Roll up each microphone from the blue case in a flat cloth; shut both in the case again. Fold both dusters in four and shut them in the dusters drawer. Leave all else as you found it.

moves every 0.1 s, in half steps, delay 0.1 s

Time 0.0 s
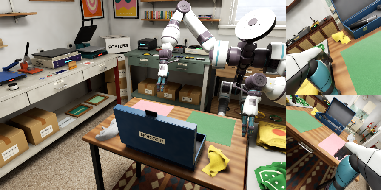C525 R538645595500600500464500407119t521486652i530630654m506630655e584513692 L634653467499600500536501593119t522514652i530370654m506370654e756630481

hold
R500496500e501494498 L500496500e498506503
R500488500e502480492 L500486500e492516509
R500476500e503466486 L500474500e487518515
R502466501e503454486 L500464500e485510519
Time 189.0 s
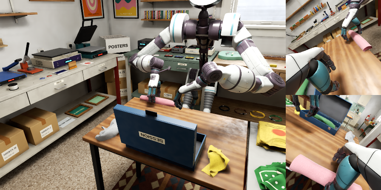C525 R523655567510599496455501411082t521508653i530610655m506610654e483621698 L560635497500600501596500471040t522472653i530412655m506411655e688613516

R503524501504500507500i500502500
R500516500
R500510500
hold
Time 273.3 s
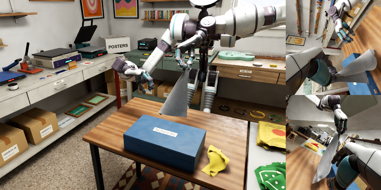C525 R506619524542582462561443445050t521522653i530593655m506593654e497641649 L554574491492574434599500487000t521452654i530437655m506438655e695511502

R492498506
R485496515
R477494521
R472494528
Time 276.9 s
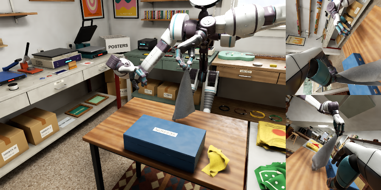C525 R496617533542582462561443445050t521522653i530593655m506593654e493639655 L554574491492574434599500487000t521452654i530437655m506438655e695511502

hold
hold
hold
hold
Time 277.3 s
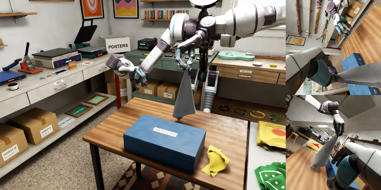C525 R496617533543582462561443445050t521522653i530593655m506593654e493639655 L554574491492574434599500487000t521452654i530437655m506438655e695511502

hold
hold
hold
hold
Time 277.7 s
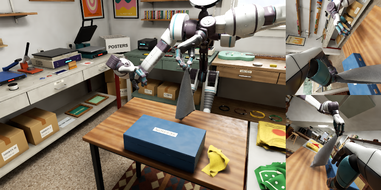C525 R496617533543582462561443445050t521522653i530593655m506593654e493639655 L554574491492574434599500487000t521452654i530437655m506438655e695511502

hold
hold
hold
hold
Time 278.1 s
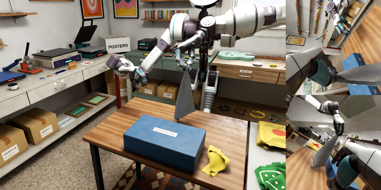C525 R496617533542582462561443445050t521522653i530593655m506593654e493639655 L554574491492574434599500487000t521452654i530437655m506438655e695511502

hold
hold
hold
hold
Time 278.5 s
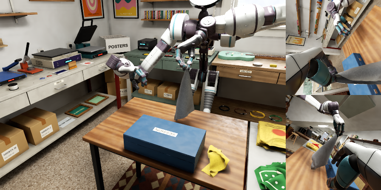C525 R496617533542582462561443445050t521522653i530593655m506593654e493639655 L554574491492574434599500487000t521452654i530437655m506438655e695511502

hold
hold
hold
hold
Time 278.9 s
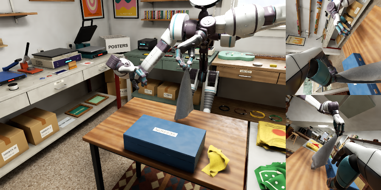C525 R496617533542582462561443445050t521522653i530593655m506593654e493639655 L554574491492574434599500487000t521452654i530437655m506438655e695511502

hold
hold
hold
hold
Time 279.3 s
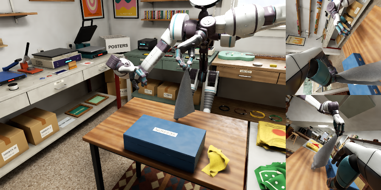C525 R496617533542582462561443445050t521522653i530593655m506593654e493639655 L554574491492574434599500487000t521452654i530437655m506438655e695511502

hold
hold
hold
hold
